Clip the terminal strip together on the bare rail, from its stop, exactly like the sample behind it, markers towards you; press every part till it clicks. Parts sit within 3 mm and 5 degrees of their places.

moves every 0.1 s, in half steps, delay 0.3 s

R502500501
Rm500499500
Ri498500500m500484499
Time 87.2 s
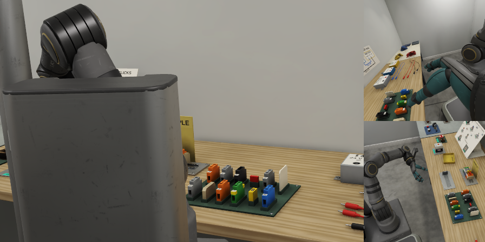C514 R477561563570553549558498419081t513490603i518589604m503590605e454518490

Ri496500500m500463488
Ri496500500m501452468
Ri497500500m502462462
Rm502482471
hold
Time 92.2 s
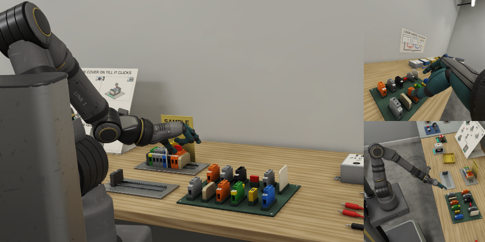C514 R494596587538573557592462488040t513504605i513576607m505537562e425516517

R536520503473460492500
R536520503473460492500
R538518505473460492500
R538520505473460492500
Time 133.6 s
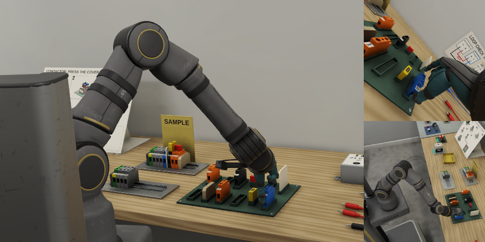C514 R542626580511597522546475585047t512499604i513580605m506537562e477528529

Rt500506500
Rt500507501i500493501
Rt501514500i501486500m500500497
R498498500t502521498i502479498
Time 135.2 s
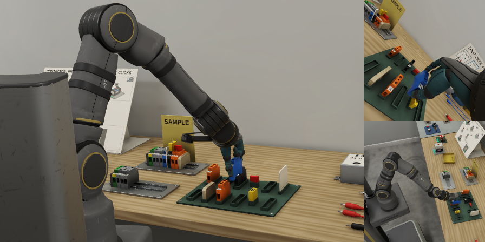C514 R519612593511597522546476585036t513506604i513572605m506537554e461518524

R385520569
R387520568499500502500
R387520568
R387518568
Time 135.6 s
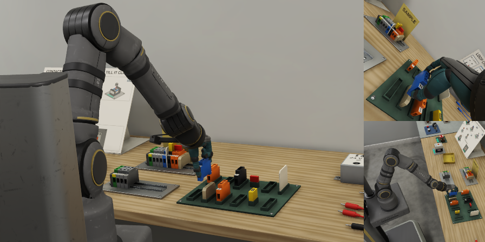C514 R500615604510597521546477586037t513506604i513572605m506538553e453519529

R385518567498500500500
R387518566
R389520566
R396522562
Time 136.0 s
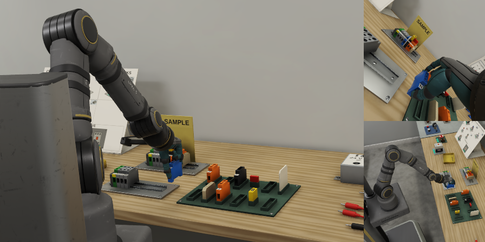C514 R481619615509598520546478586037t513506604i513572605m506538553e439522535

R414520551
R435520537
R464514522
R484512510
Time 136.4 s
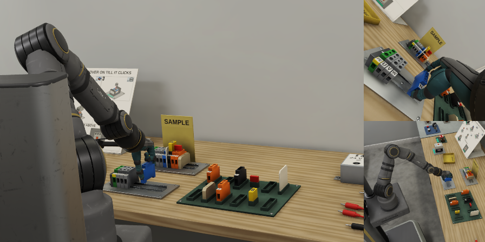C514 R463623626509598519546479586037t513506604i513572605m506538553e424530540

hold
R502502500
hold
hold
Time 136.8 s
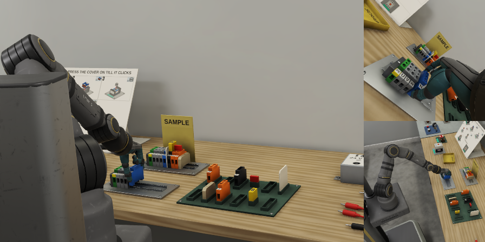C514 R458625628509598519546479586037t513506604i513572605m506538553e419533542

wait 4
R502502500498500507500
R500504502497500511500
R500506502
R497508503
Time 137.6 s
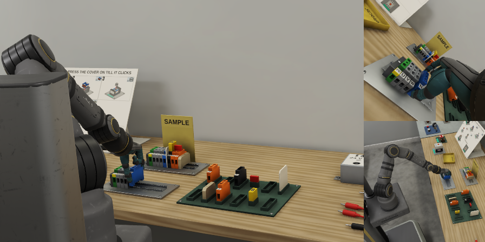C514 R458625628509598519546479586037t513506604i513572605m506538553e420533542

R495508503499500502500
R493506504
hold
hold
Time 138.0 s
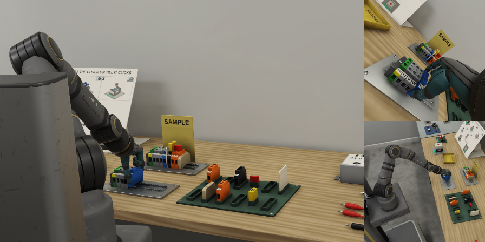C514 R457626629505598518547482586037t513506604i513572605m506538553e423532543

Rt504520498
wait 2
R498506500t505532494i503469494
R498512500t506545486i505457485
R496518501t507546486i505456485
R496522501t507547484i505455483
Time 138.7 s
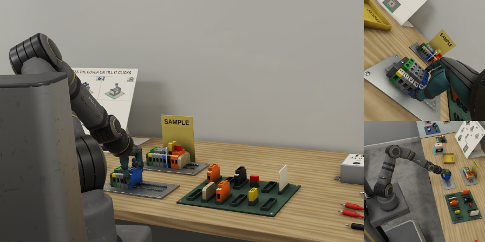C514 R457627629504598517547483586036t511506604i513572605m506538553e423533543

R496528501
R496532501t506546484
hold
R497528505
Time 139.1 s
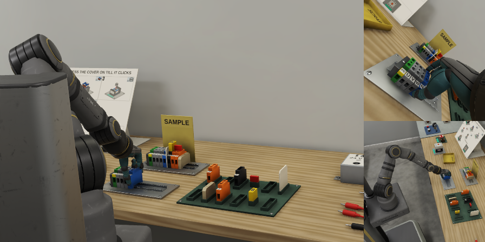C514 R457628629504598518547482586035t511508604i512572605m506538553e423534544

hold
hold
R501514504
R503504503t505535491i504463491
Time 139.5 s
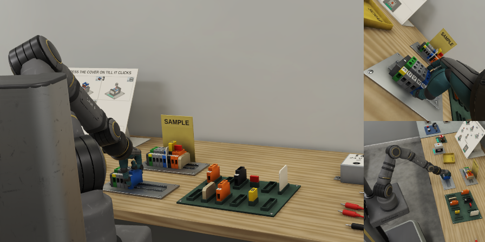C514 R456628629504598517548483586034t509509604i512573605m506538553e422534544

R503502503t502512499i501487500
R501500504t500499500i500501500
Ri501502500
R500500502t500499500i500502500
Rt500499500i500502500
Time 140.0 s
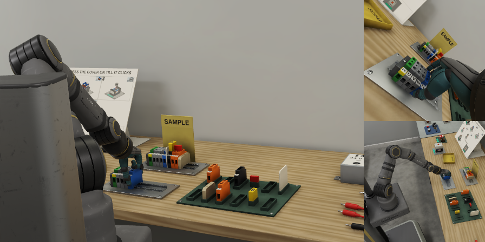C514 R456628629504599517548484586035t509508604i512573605m506538553e423534544

R502496501t501496500i500505500m500500501
R502480500t503489500i501510500m500499505
R502464500t504489500m500498506
R502446500t503494500i501505500m500499506
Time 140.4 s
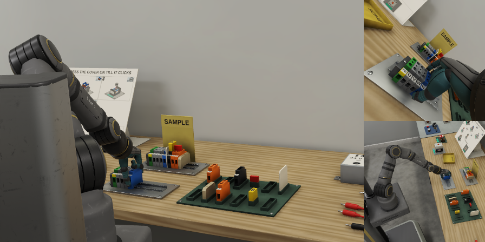C514 R456628629504598517548483586040t509504604i512576605m506538553e422534543

R502442500i500499500m500500505
R502454500t501502501
hold
Rm500500501
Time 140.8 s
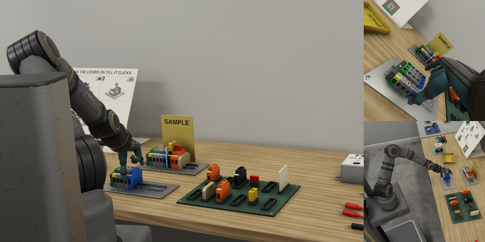C514 R457621629504598517547483586053t512495604i513584605m506536560e422530540

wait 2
Rm500500501
Rt500498499i502502500m499501510
Rt500496499i505504500m498510528
Rt500494499i506506500m499535540
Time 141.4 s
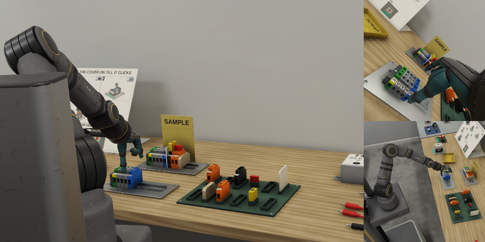C514 R456618629504598517548483586051t513496605i513583605m506537562e422529538

Rt500495499i506504499m500546534
Rm501544517
Rm502526503
Rm501512499
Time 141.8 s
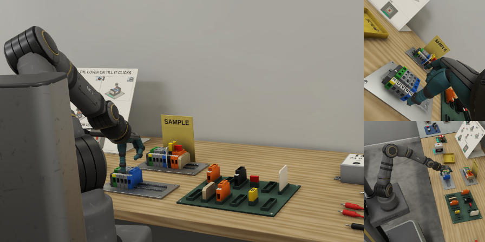C514 R456618629504598517548483586067t513491604i518588604m504553597e422529538

hold
hold
hold
R521498495t500510501i500497500m500494500
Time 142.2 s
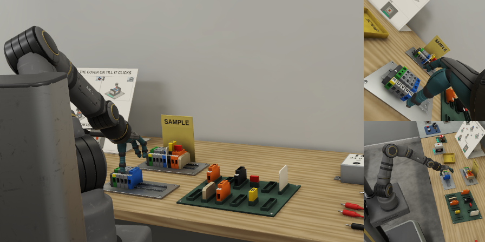C514 R456618629504598517548483586081t513490603i520586605m505589605e422529538

R545496489t500515501i500491500m500489500
R574494481500510502500t500515501i500491500m500487500
R591494477503522503500t500513500m500488500
R597492475503534505500t500513500i500494499m500488500
R597494475506542507500t500514500i500491499m500488500
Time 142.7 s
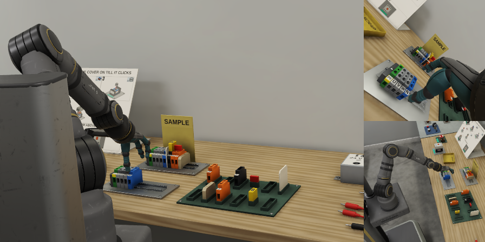C514 R460617628504598517548483586068t513500604i520579607m505582605e425528538

R593494476506546507500t500513500i500490499m500488500
R591494477506548507500t500511500i500489500m500488500
R587494478506546507500t500505500i500488500m500489500
R585494478504546507500i500489500m500495500
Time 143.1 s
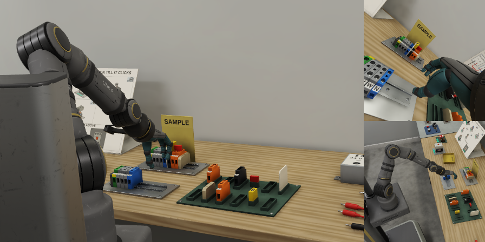C514 R478616624505598519566483573037t513517605i520568605m505566605e428528540

R583494479506546507500t500502500i500495500m500496500
R581494479506548507500t500502499e495532528
R579494478506548507500t501514496i499495499m500493498e499532529
R579494478504548507500t500502499i500498499m500499499e504536532
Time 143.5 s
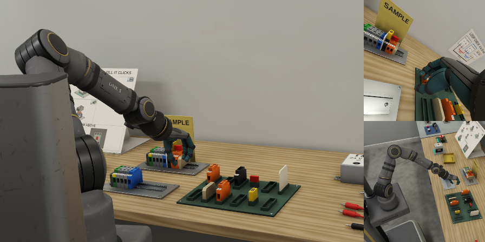C514 R492615620506598520584484552021t513522605i520556605m505556605e426533544

R579494480504546507500t501511497i499493498m500495498e506540533
R579494480506546507500t499494502i501501501m500502501
R579494480506546509500
R581494479506548509500
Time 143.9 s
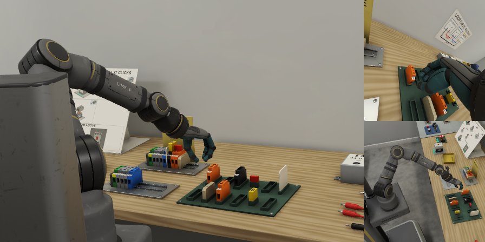C514 R506614617507597521596487526011t513529603i520553604m505553604e426538549

R581494479506548507500i500501500
R581494479506546507500
R583494477506546507500
R585494478506546507500
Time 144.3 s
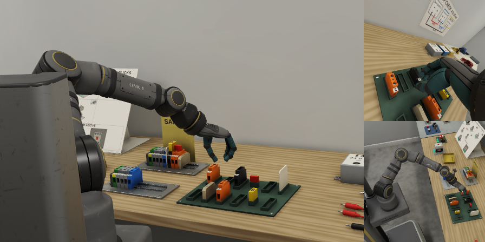C514 R519613613508597523600492499017t513525604i520554606m505554605e431545555

R591494477504548507500
R593496476504546507500
R600498472504538507500
R602502472503530505500
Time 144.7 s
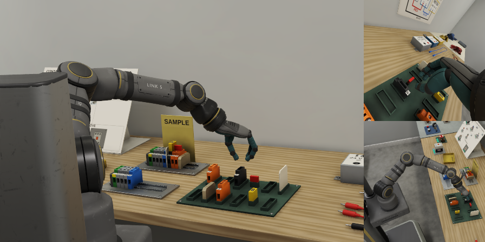C514 R533612610511597523596496472017t513524605i520554605m505554605e440552560

R591510475503518503500
R570516482
R541516490
R519512495
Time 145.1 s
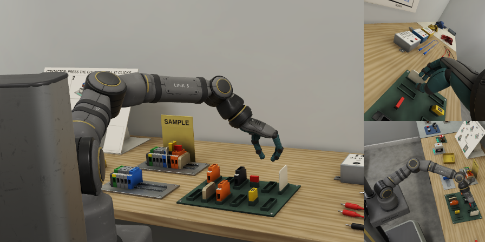C514 R550613605512597522588500453017t513524605i520554605m505554605e456558561

hold
hold
R500500500
hold
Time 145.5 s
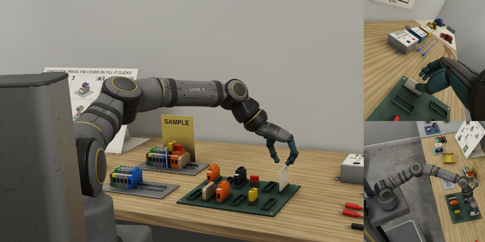C514 R555615604512597523588500452017t513524605i520554605m505554605e460560560

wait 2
R500508500
R498518500
R498526500
R498526500t500503500i500498500m500498500
R500520500t500506500i500495500m500496500
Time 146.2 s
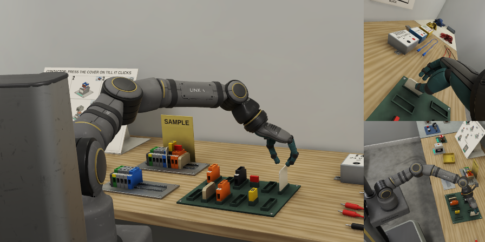C514 R555616604512597523588500453017t513524605i520554605m505554605e460561560

R500514500m500495500
Rt500505500i500495500m500495500
R500504500t500505500i500495500m500495500
Rt500505500i500495500m500495500
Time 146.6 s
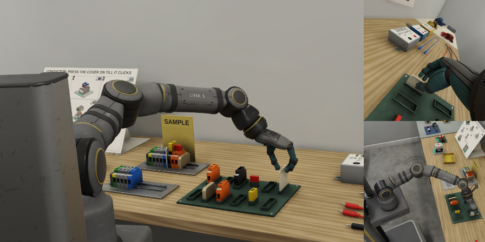C514 R555620604512597523588500453012t513527605i520551605m505552605e460562561

Rt500505500i500495500m500495500
Ri500495500m500495500
Rt501508497i499496498m500497498
Rt502516493i498493497m499494496
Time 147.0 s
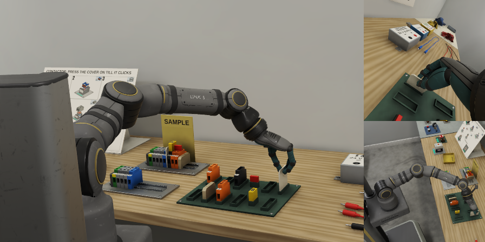C514 R555621604512597523588500453001t513532605i520546606m505546606e460563561

R500498500t503523489i497491495m499492494
R500482500t503521490
R496464501t502521490i497489495m499490495
R486438503t502520491
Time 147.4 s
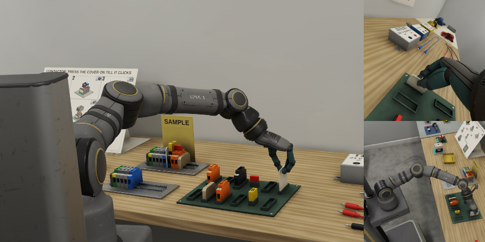C514 R555621604512597523588500453000t513534604i520545606m505545605e460563561

R469420508500498498500
R439420513e440460499
R410432521500498498500
R385462527498498499500
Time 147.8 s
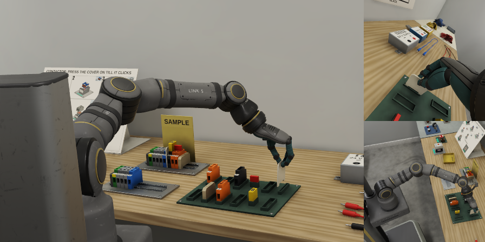C514 R553613605512597523588500453000t512535604i520545605m504545605e458558560

R374486530498496499500
R369506529
R370514531498496499500
R370518531
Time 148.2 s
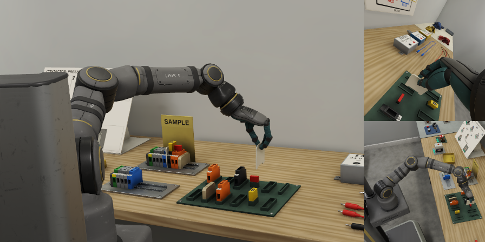C514 R536604609513597522589498454000t512535604i520545605m504545605e443553560

R370520531497496497500
R370518531e415520481
R370518531
R368520532498498499500
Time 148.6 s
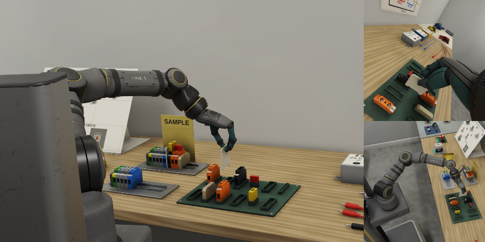C514 R514607614514597522590497456000t512535604i520545605m504545605e427553558

R370520531498496499500
R369520529
R372520531
R379520529
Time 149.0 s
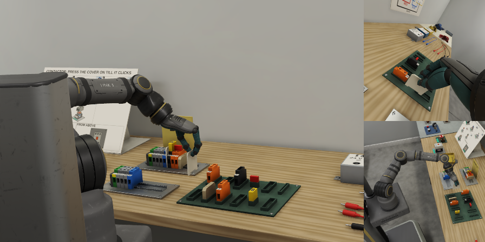C514 R492610619515597521590495458000t512535604i520545605m504545605e415557554

R393520525
R416518519
R439518513
R469514508
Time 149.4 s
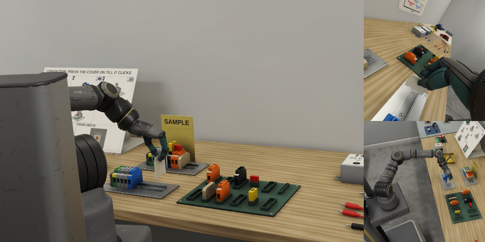C514 R471613624516597521591494459000t512535604i520545605m504545605e408560551

R486510503
hold
hold
R502500500
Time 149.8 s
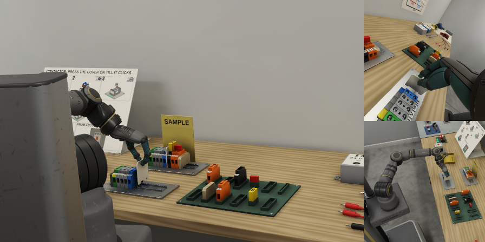C514 R463616626515597520591494459000t512535604i520545605m504545605e406562551

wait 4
R493502506503506503500
R484504510508514506500
R483508513508514506500
R486508510
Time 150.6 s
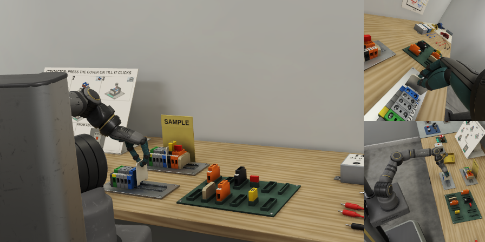C514 R463616626515597520591494459000t512535604i520545605m504545605e406562551

R491510506
R495510503
R498512500
R500512500
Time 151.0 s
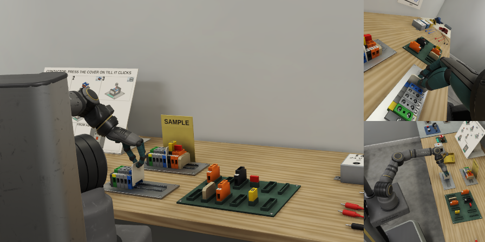C514 R460618628514596523588499453000t512535604i520545605m504545605e408563552

R500514500
R500514500
R500514500t501520491i497488495
hold
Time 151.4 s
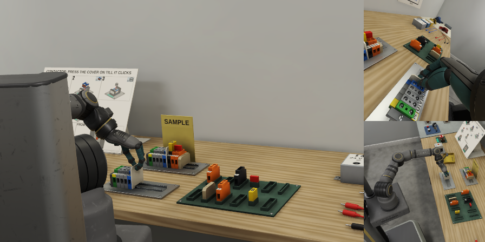C514 R459620628514596523588499452000t512535604i520545605m504545605e408564552

hold
R502508500
R502502500t501515494i499491496m500492496
R502500500t500505499i500497499m500497499
R502498500t500499500i500501500m500501500
R502498500t500499500
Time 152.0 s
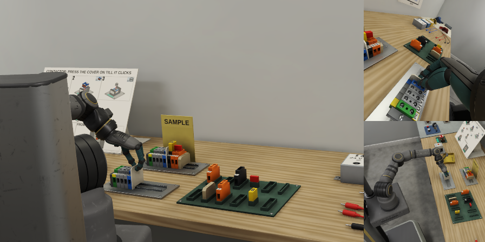C514 R459620628514596523588499453000t512535604i519545605m504545605e408565552

R502496500t500499499i500502500m500502500
R502488500t500498500i500503500m500503500
R502480500t500495500i499506500m500506500e498498499
R502470500t500494500i500506500m501505500
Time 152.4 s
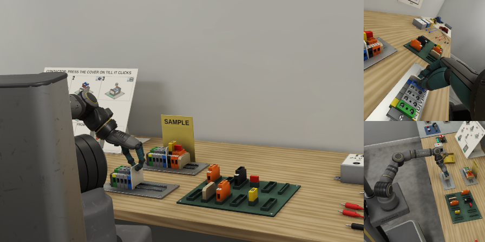C514 R459620628514596523588499453001t512532605i519546606m504546605e408564552

R502468500t501495500m501504500
R502474500m501502500
Rm501501500
hold
